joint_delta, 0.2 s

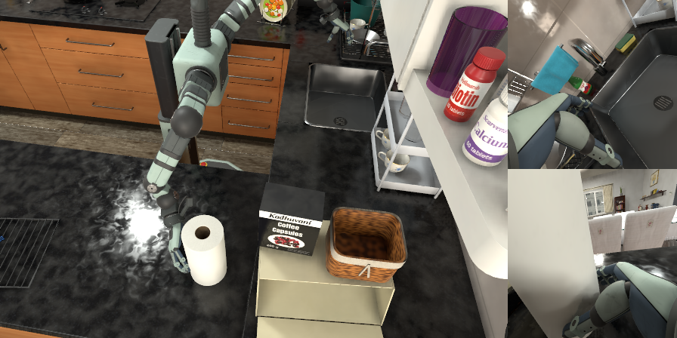R joints 150 61 -89 100 -58 44 39, 190 -733 10, 81 -25 -53, -29 -96 0, 81, tips 12 -11 103, 18 90 104, 3 89 106, -10 90 102. L joints 142 42 39 80 51 -18 -51, 600 347 183, 0 0 -100, -100 0 0, 81, tips 13 10 103, 18 -89 104, 3 -89 105, -11 -90 102. Torso joints 669. Camera 425 -1215 995, -9 66 -75, 99 15 2

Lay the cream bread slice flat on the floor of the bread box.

R500480544516535499494500t501500501i500499501m500500500r499500500
